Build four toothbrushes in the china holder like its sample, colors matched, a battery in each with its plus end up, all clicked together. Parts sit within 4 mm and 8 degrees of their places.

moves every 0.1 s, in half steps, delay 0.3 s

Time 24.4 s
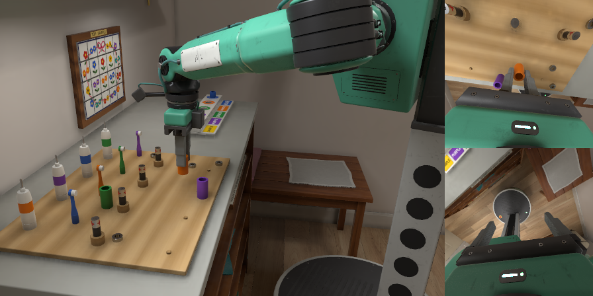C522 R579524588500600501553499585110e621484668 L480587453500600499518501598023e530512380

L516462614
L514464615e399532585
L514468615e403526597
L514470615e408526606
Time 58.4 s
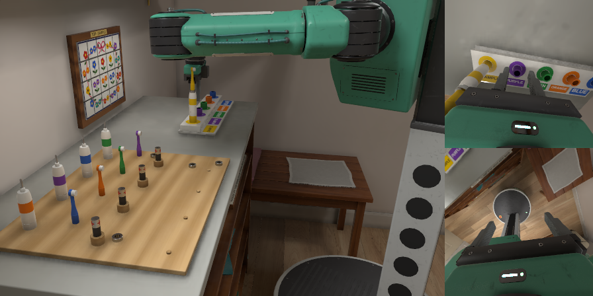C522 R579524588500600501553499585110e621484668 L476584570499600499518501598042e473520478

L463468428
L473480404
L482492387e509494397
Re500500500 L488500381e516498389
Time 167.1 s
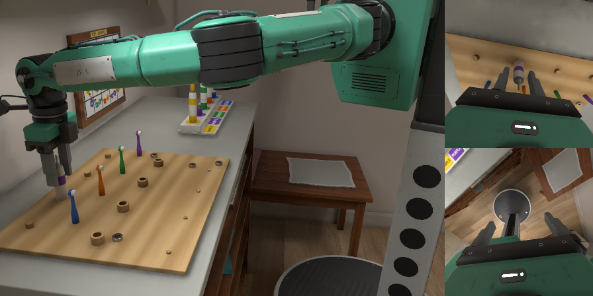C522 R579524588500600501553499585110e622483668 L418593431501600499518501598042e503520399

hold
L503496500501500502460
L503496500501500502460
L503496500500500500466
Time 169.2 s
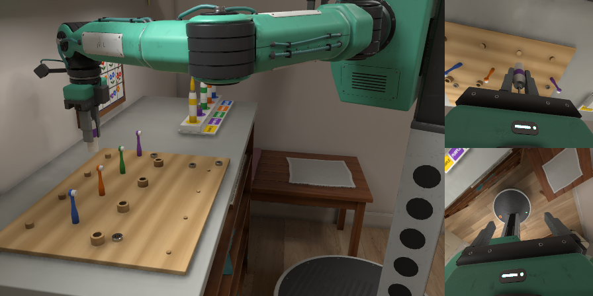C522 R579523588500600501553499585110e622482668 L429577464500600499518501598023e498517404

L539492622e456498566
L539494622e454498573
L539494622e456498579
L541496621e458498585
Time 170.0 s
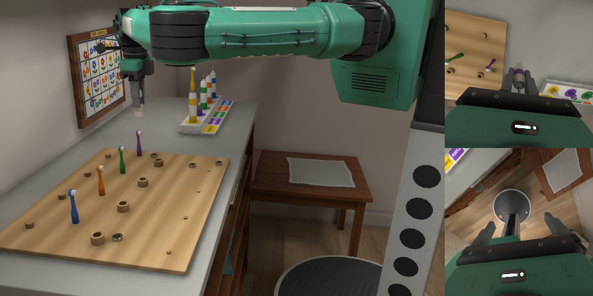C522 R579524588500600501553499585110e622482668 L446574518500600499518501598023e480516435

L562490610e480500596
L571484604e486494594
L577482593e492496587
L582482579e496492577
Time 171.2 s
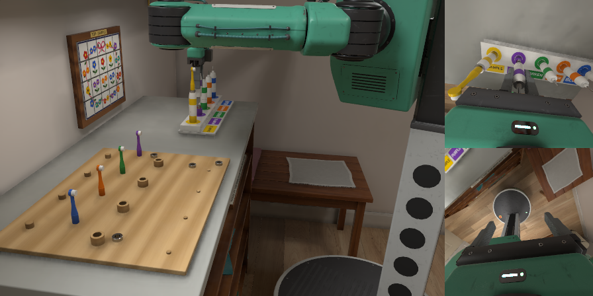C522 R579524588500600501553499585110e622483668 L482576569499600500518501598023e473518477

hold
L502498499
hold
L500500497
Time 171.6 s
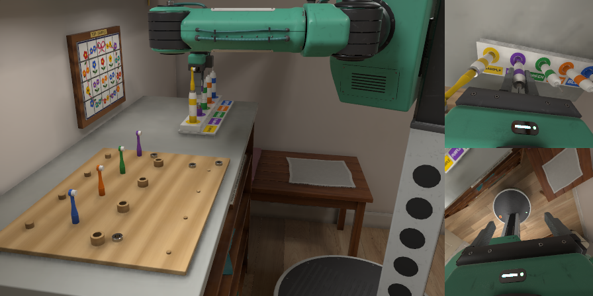C522 R579524588500600501553499585110e622483668 L482579569499600500518500598023e473519477

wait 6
L500500497
L500502497
L500504497
L502506499
L502508499
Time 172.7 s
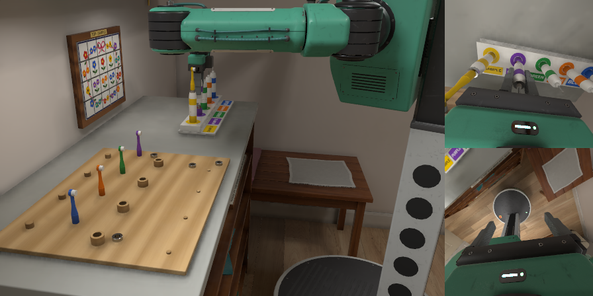C522 R579524588500600501553499585110e622483668 L482580569499600500518500598023e473519476

L502508499
L502508499
L502506499
L502506499
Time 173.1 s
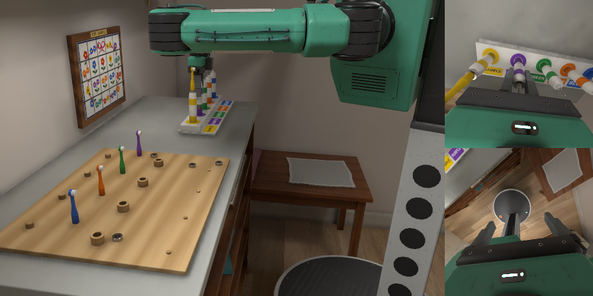C522 R579524588500600501553499585110e622483668 L482581569499600500518500598023e473520476

L502506499
L502504499
hold
hold
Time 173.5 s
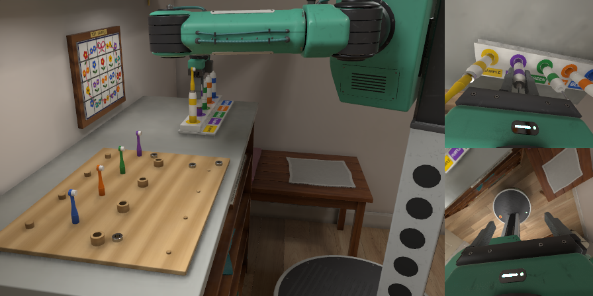C522 R579524588500600501553499585110e622483668 L482583569499600500518500598023e473521476

L502504499
L502508499e500500500
L503510498e500500500
L502516499
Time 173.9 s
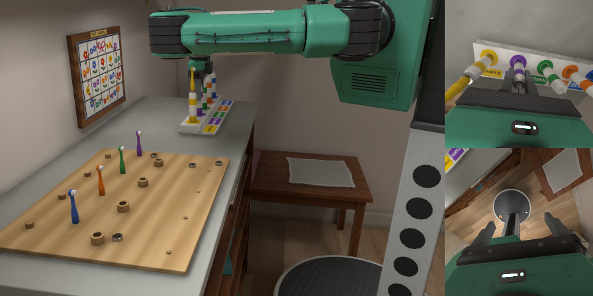C522 R579524588500600501553499585110e622483668 L482584569499600500518500598023e473522476

L500520497
L500524497
hold
hold
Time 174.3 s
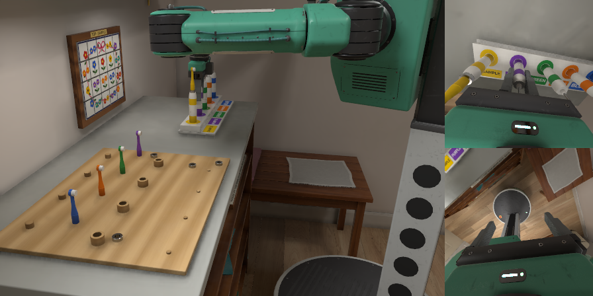C522 R579524588500600501553499585110e622483668 L482585569498600500518500598023e473521477

L502514499
L502506499
L502496499502500499500
L503490498
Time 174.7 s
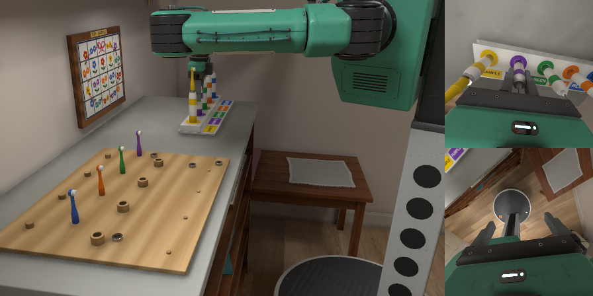C522 R579524588500600501553499585110e622483668 L482585569499600500518501598023e473521477

L503488498
hold
hold
hold
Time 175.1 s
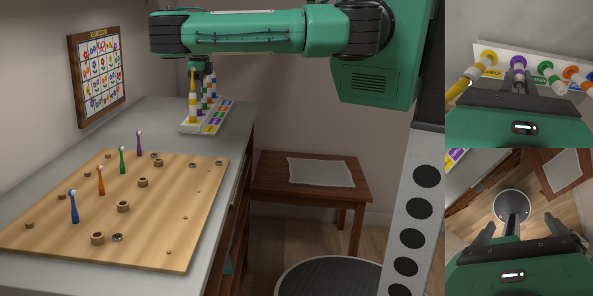C522 R579524588501600501553499585110e622483668 L482584569499600500518500598023e473521476

hold
L502504499
L502506499
L502504499
L502500499500500500519
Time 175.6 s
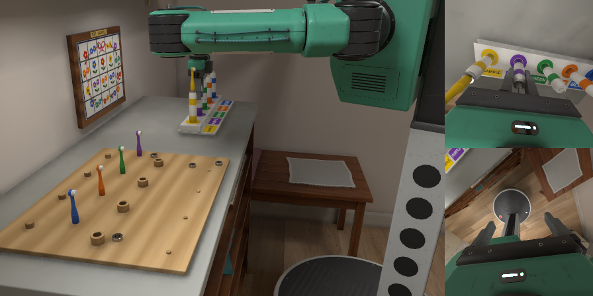C522 R579524588500600501553499585110e622482668 L482583569499600500518500598023e473521476

hold
hold
hold
hold
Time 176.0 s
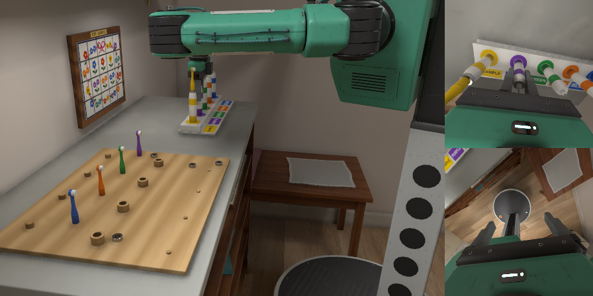C522 R579524588500600501553499585110e622482668 L482584569499600500518500598040e473521476

hold
L502488499
L500474500
L491454501
L480444502
L466450497e500472497
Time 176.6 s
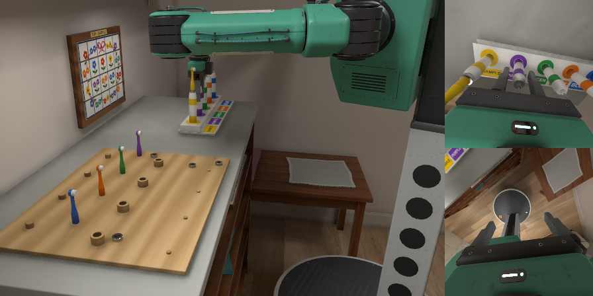C522 R579524588500600501553499585110e622482668 L482583569499600500518500598042e473520476

L454462491
L450480475
L452498454500500500494
L458514424
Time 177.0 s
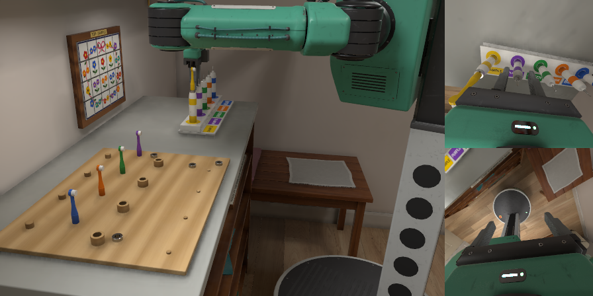C522 R579524588500600501553499585110e622483668 L476573569499600500518500598042e473515475

L469520402e504510410
L479524389e511510399
L486526385e516508399
L490528384
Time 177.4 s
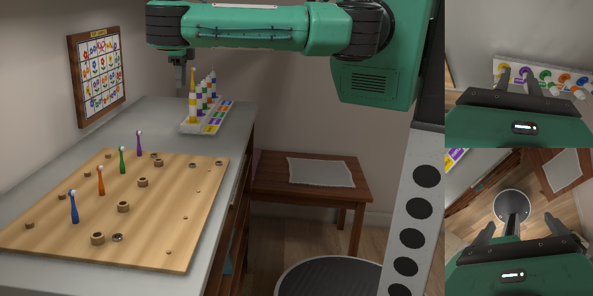C522 R579524588500600501553499585110e622482668 L466573556500600500517500598036e474516460

L490526384
L490526384497502500500
L492524383
L491524385
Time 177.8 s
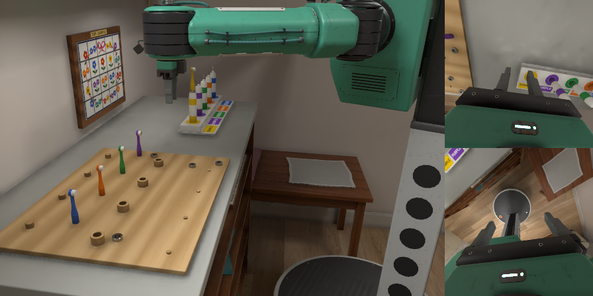C522 R579524588500600501553499585110e622483668 L462579531500600500518500598036e479518436

L489522389e547498419
L487522401
L489522417
L491526440
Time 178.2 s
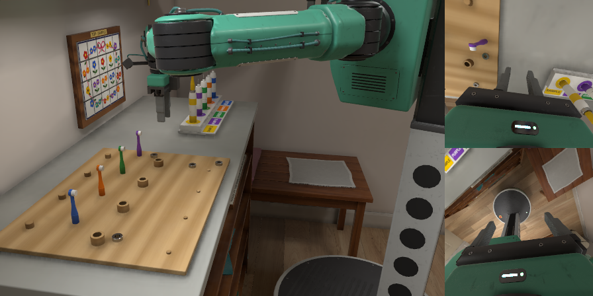C522 R579524588500600501553499585110e622483668 L460585506500600499519501598036e489520416

L494528460
L499526481
L501520494
L503510500
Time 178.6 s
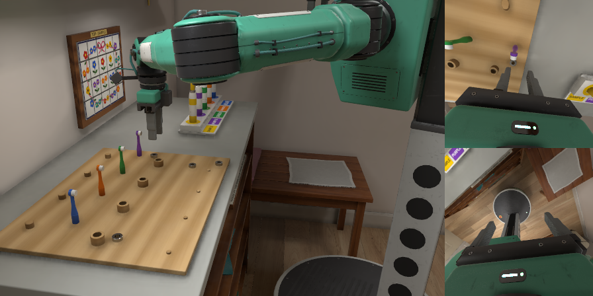C522 R579524588500600501553499585110e622483668 L457591489500600499519501598036e497520406

hold
L503498500
hold
hold
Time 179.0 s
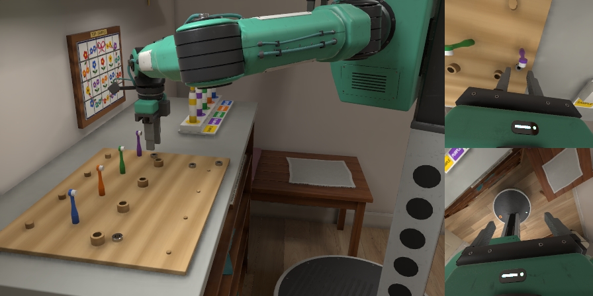C522 R579524588500600501553499585110e622483668 L457595488500600499519501598036e497521406

hold
hold
L504496502
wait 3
L503506500
L503514500
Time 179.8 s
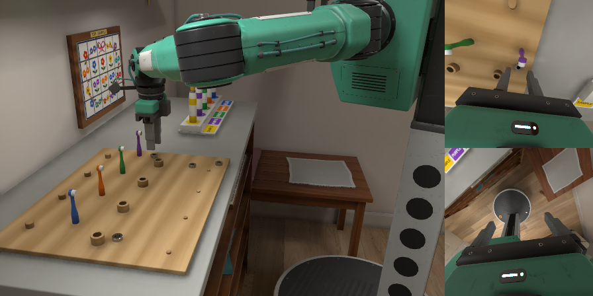C522 R579524588500600501553499585110e622483668 L457595488500600499519501598036e497521406

L502522499
L502526499
L502522499
L500514500
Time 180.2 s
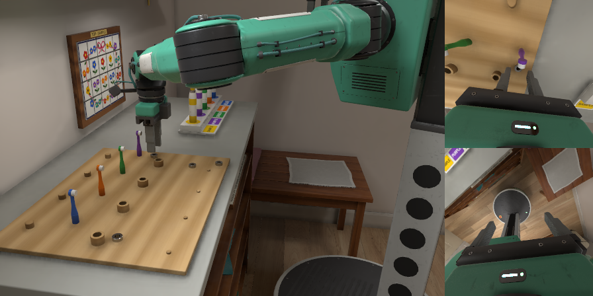C522 R579524588500600501553499585110e622483668 L457598488500600499519501598036e496522406

L501506502
hold
hold
L503496500500500500464
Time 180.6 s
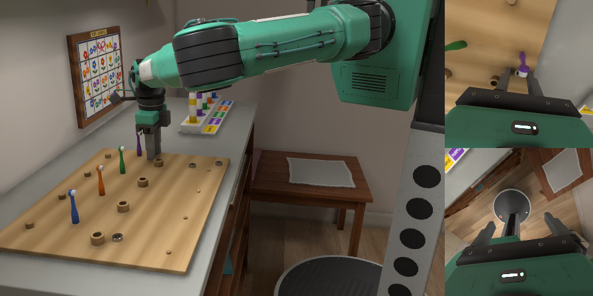C522 R579524588500600501553499585110e622483668 L457602488500600499519501598036e496523407

hold
hold
hold
hold
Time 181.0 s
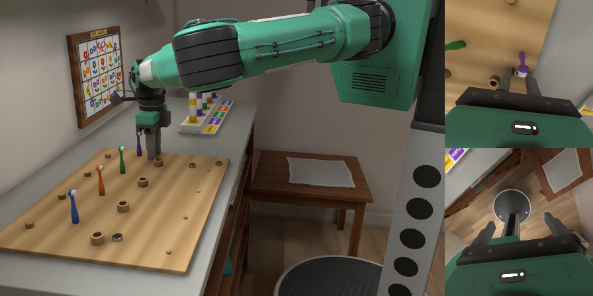C522 R579524588500600501553499585110e622483668 L457602488500600499519501598018e496523407

hold
L504490502
L506480505
L513468518
L521456532
L530444552e479488525
